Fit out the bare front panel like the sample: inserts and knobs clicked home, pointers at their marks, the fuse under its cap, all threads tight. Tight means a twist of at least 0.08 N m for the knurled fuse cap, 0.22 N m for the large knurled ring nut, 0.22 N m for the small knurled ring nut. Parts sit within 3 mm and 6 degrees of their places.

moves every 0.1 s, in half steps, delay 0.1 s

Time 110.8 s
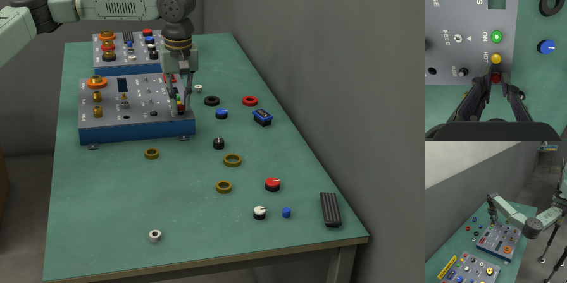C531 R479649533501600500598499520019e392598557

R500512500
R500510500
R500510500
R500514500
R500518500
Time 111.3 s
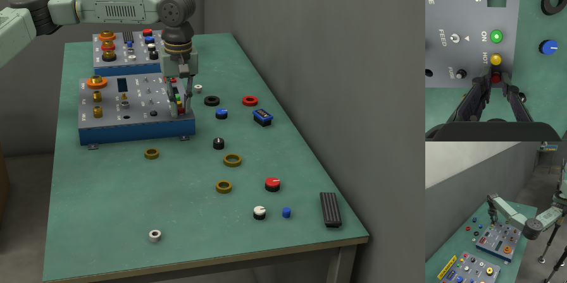C531 R479650533501600500598499520019e391599557

R500522500
R500526500
R500530500
R500532500
hold
hold
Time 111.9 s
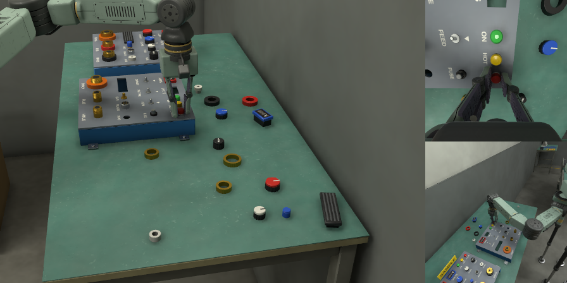C531 R479651533501600500598499520019e392599557

R500520500
R500508500
R500502498
R500496498
hold
R500494500
hold
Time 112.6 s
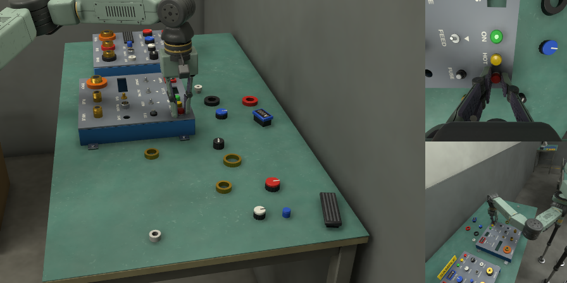C531 R479651533501600500598499520019e391599557

hold
R500494498500500502511
hold
hold
R500500502
hold
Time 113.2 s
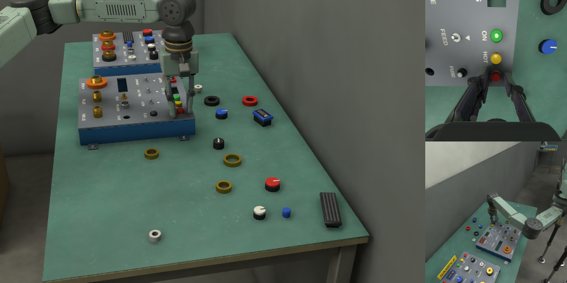C531 R479650533500600500598500520030e392599557

R500502500
hold
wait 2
R500486500
R500470500
R507450493
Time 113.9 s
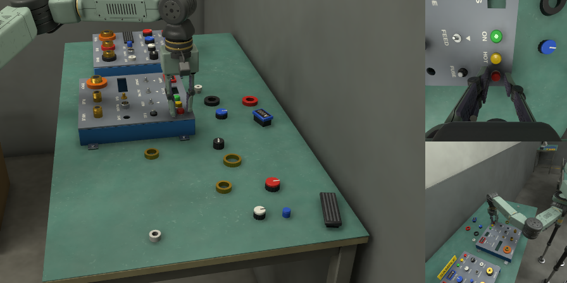C531 R479648533500600500598500520030e392598556

R516442482500500500516
R535456460
R551480440
R561498431
R563504427
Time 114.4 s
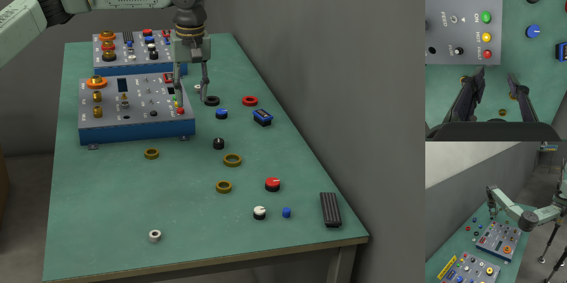C531 R489638521500600500598500520046e405591551

R563508429
R563510429
R561514429
R561518429
R561520431
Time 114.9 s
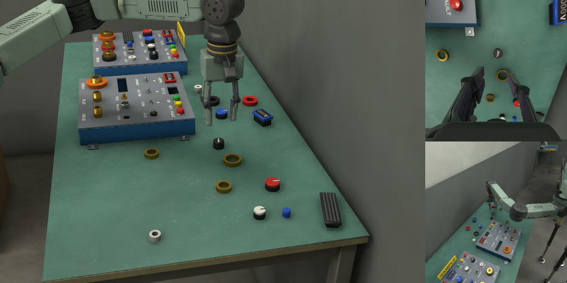C531 R504641504500600500598500520046e421591543

R560520433
R561522431
R561526431
R558530434
R556532436
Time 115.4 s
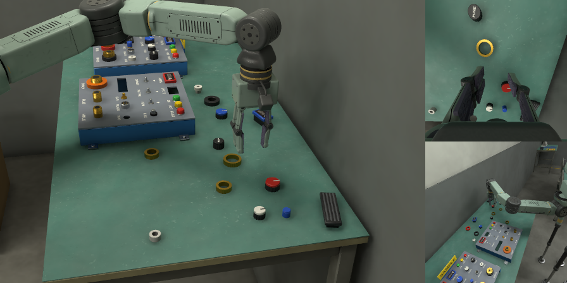C531 R522648484500600500598500520046e442595525

R547534445
R537532456
R523528475
R512524485
R505514495
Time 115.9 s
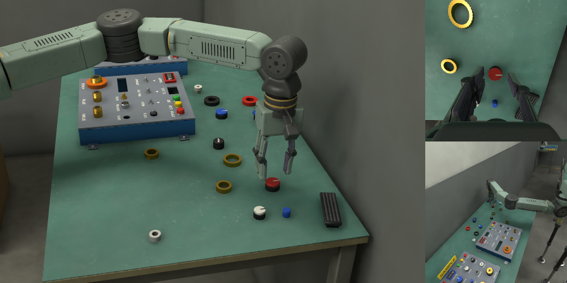C531 R530655474500600500598500520046e450598515

hold
hold
hold
R498508500
R496516500
R496522500
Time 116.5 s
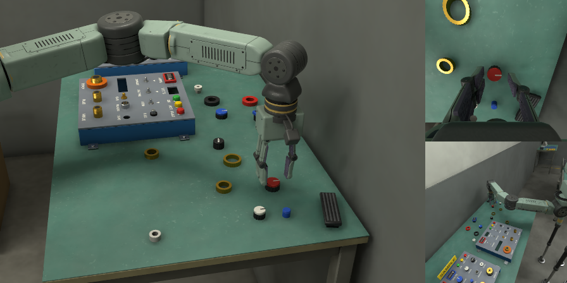C531 R530658473500600500598500520046e450599514

R498524500
R500520500
R500514500
R500508500
hold
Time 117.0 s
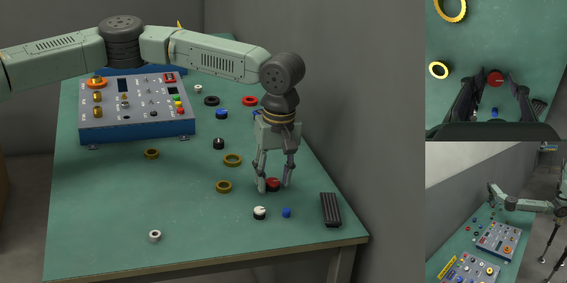C531 R530663473500600500598500520046e450602515

hold
R500498500500500500483
hold
hold
hold
hold
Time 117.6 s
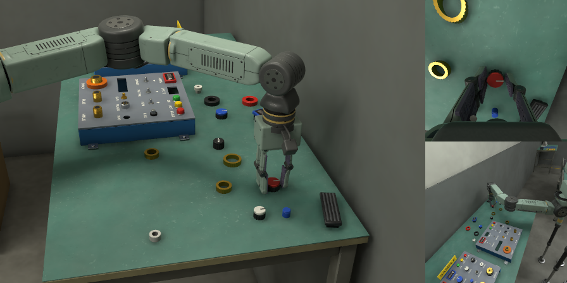C531 R530663473500600500598500520032e450602515

R500500500500500500497
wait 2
R498486502
R495472507
R483458524
R469454541
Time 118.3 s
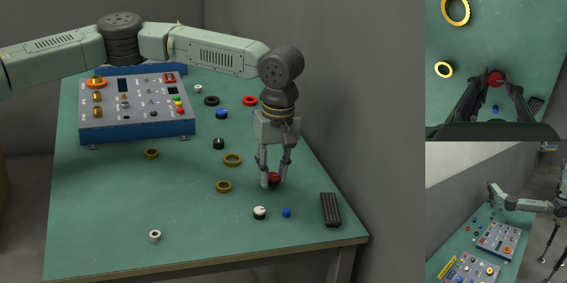C531 R529659474500600500598500520031e449600516

R457454561e457486557
R447456574e448486564
R442466580
R440468584
R440472584
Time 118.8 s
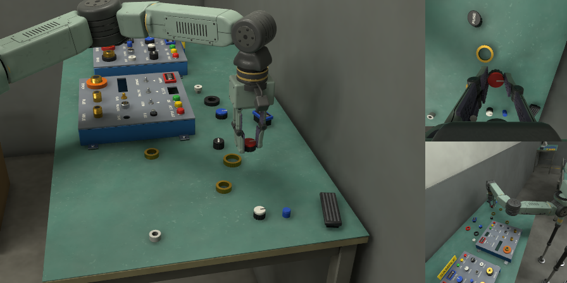C531 R516648492501600500598499520031e437596531

R440476584
R438480585
R440480582
R440482586
R440484584500502502500
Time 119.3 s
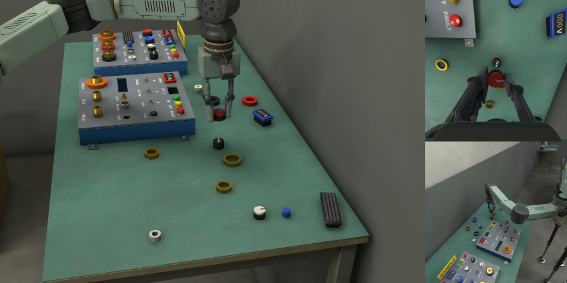C531 R498641517501600500598499520031e414592548

R440486584
R437486587
R438488585
R438490585
R438492585
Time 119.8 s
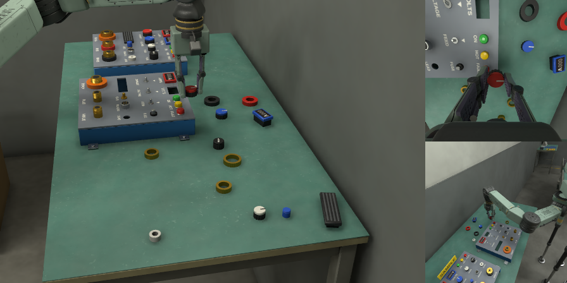C531 R484638538501600500598500519031e398592554

R437494587
R440496584e433494508
R440498584e435480502
R440502586e441486501
R440506586
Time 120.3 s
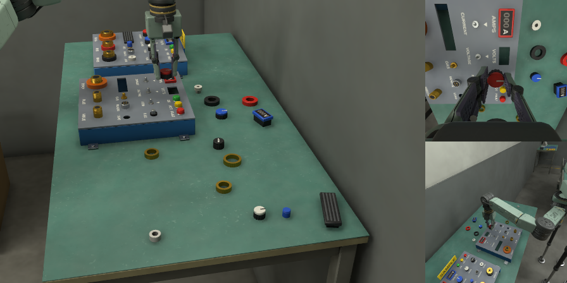C531 R465637563500600500598500519031e376590557

R444512578
R447518570
R459526554
R476534533
R490532517
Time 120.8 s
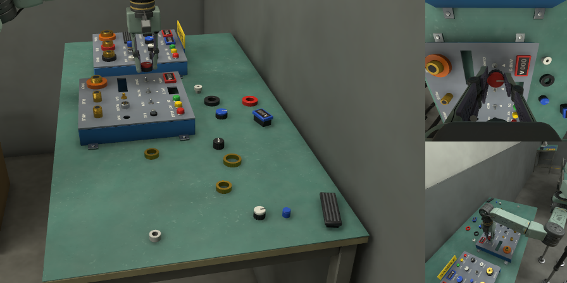C531 R454641579500600499598500519031e367593558

R497522506
hold
R500502498
hold
hold
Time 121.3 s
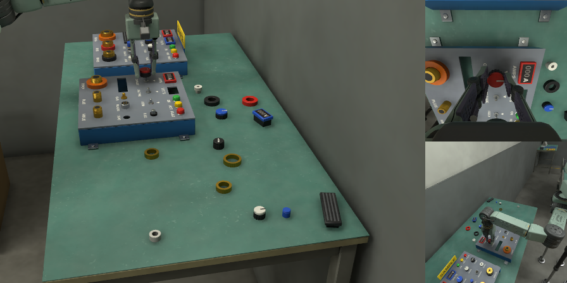C531 R453645580500600500598500519031e366595558

R502502500500500500490
R502504502500500500490
R502508502500500500490
R500510500
R500512500
R500512500
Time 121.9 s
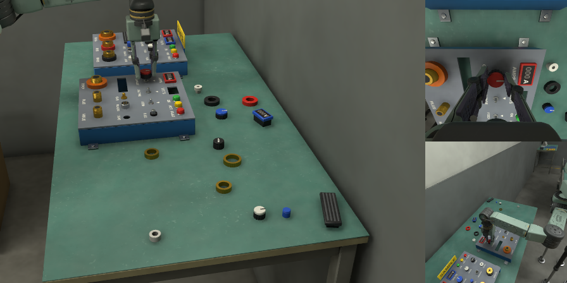C531 R453647581500600500598500519030e366596558

R500512500
R500510500
R500510500
R500510500
R500514500
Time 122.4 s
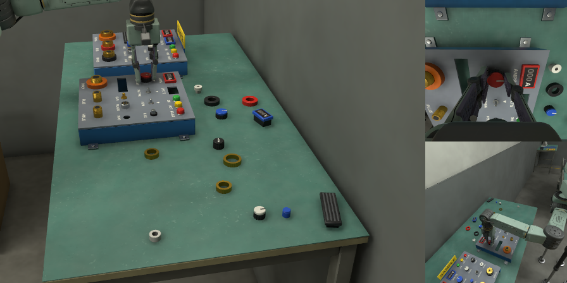C531 R453649581500600500598500519030e366597558

R500518500
R500522500
R500526500
R500530500
R500532500
R500534500
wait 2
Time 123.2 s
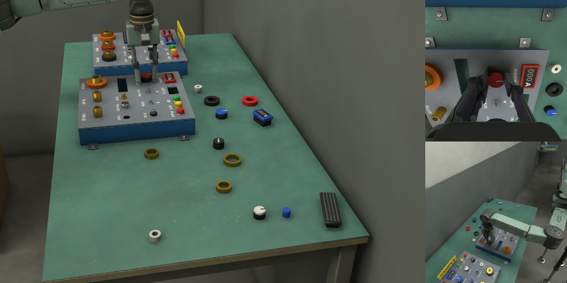C531 R453650581501600501598499519030e366598558

hold
R500518500
R500508500
R500502500
R500496500
hold
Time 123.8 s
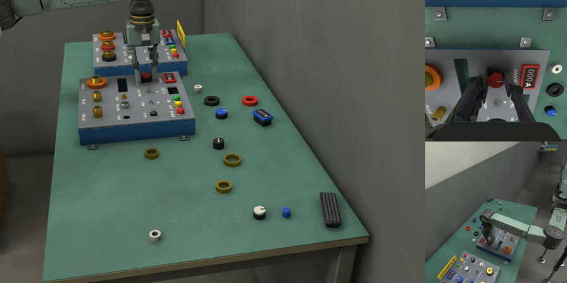C531 R453650581500600500598500519030e366597558

hold
hold
hold
R500504500500500500511
hold
hold
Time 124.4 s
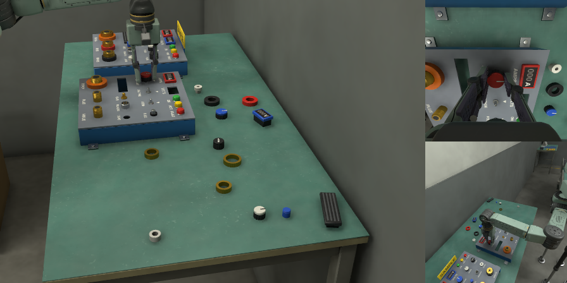C531 R453649581500600500598500519031e366597558

hold
R500498500
R500490500
R500482500
R500478500
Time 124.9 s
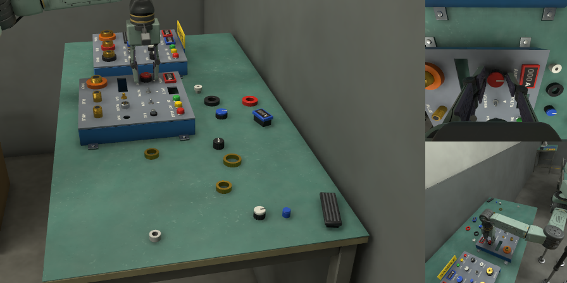C531 R453649581500600500598500519041e366597558

R500480500
R496486500
R494494497
R494500497
hold
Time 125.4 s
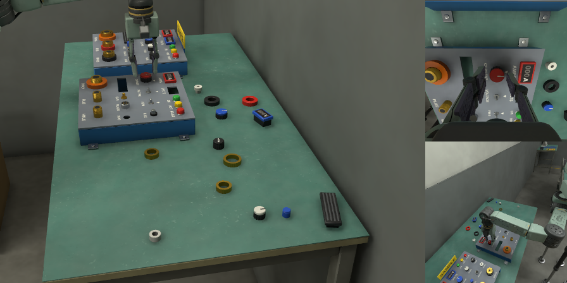C531 R452645580500600500598500519041e366595558

hold
hold
R500500502500500500460
hold
R500500500
hold
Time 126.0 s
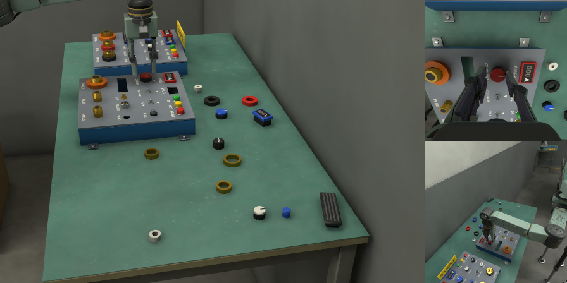C531 R452645580500600500598500519034e365595558

hold
hold
hold
hold
R500504500
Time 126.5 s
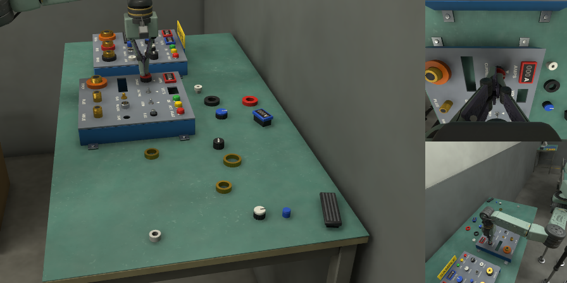C531 R452645580500600500598500519000e365595558

R500508500
R500512500
R500512500
R500512500
R500518500
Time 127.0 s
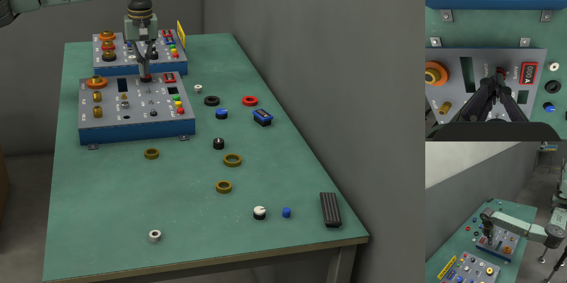C531 R452646580500600500598500519000e365595558

R500524500
R500528500
R500534500
R500540500
R502542500
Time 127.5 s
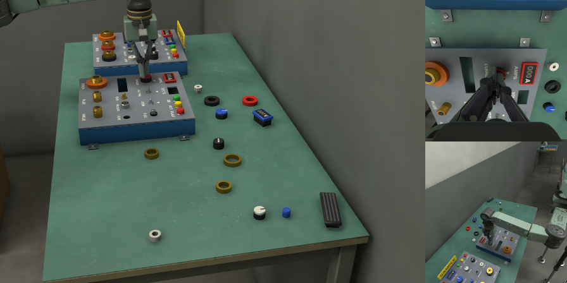C531 R452646580501600501598499519000e365596558

R502542500
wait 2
R502528500
R502516500
R502502500
R502492500
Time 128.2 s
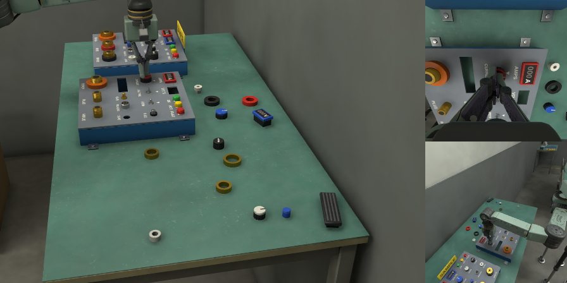C531 R452646580500600500598500519000e365596558

R506490501
R506494501500500500540
R504500500500500500540
R502500502500500500540
R500500500500500500538
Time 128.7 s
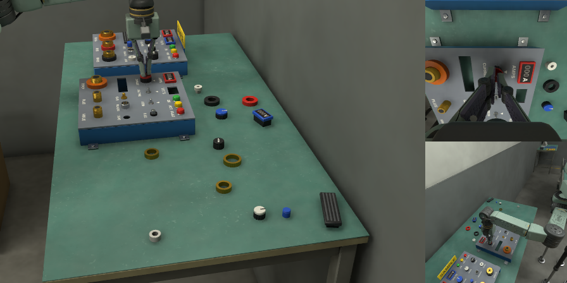C531 R453645580500600500598500519011e366595558

R500500500
hold
hold
hold
R500502500
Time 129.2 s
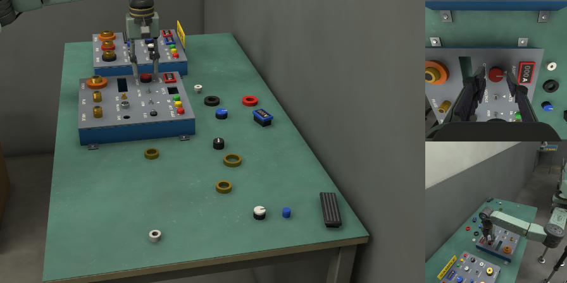C531 R453645580500600500598500519041e366595558

R500510500
R500518500
R500522500
R500520500
R500512500
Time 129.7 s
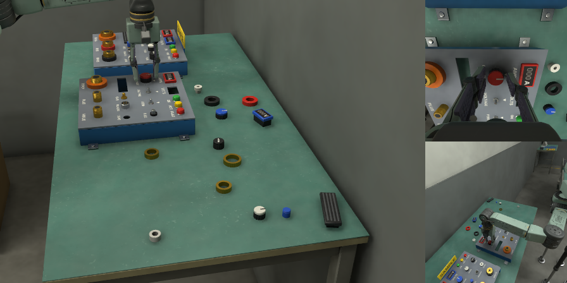C531 R453649580500600500598500519041e366596558

hold
hold
R500500500500500500460
hold
hold
hold
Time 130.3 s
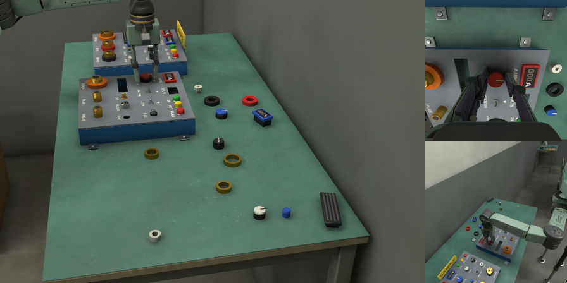C531 R453650581500600500598500519032e366597558

hold
hold
hold
hold
hold
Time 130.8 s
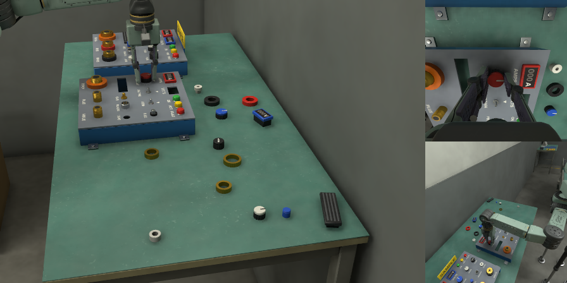C531 R453650581500600500598500519030e366597558

hold
R500498500
R500496500
hold
hold
R500496500500500500511
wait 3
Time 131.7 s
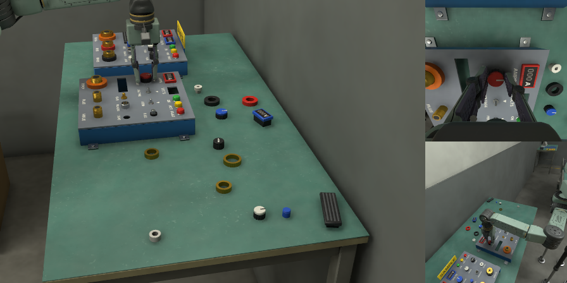C531 R453649581500600500598500519037e366597558

hold
hold
R500486500
R504470498
R517456490
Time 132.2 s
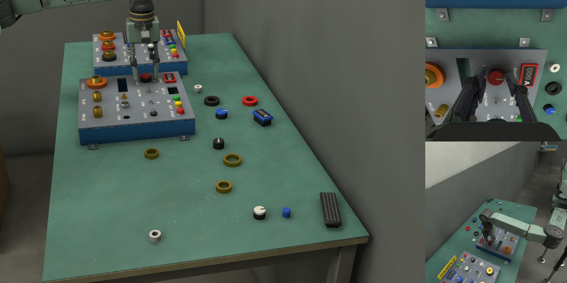C531 R453647581500600500598500519041e366596558

R537452480500502500505
R562460467
R580474457500502500500
R590486452500502500500
R590496452500502500500
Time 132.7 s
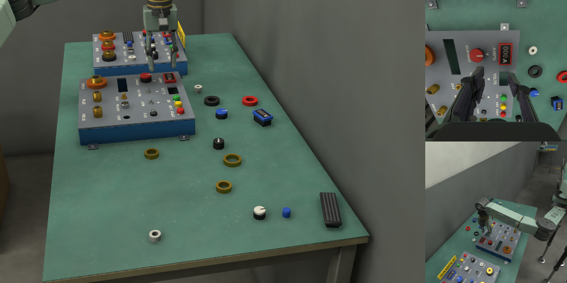C531 R468637573500600500599500517046e378590557

R590502452
R590508452500502498500
R590518450500504498500
R588528452
R580542457
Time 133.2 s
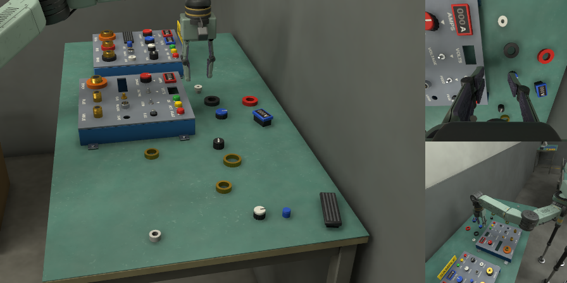C531 R494640558500600499599500515046e405591551

R569554464500502500500
R547560477502504498500
R528560485
R511546495500502498500
R502530498
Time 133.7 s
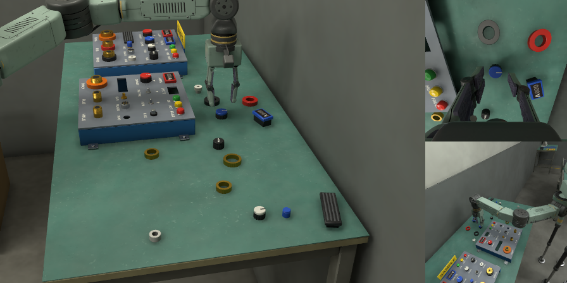C531 R505654552500600500599500513046e415597548

R500514500
hold
hold
R498508500
R496518500
R498524500
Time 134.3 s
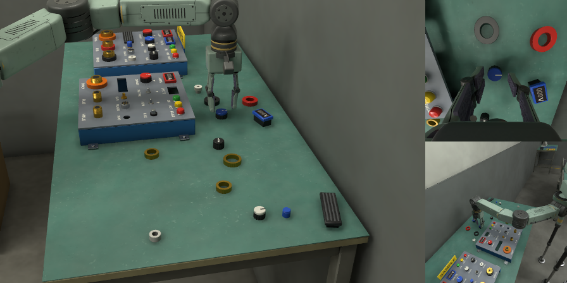C531 R505658552500600500599500513046e415600548

R500522500
R500520498
R500514500
R500508500
hold
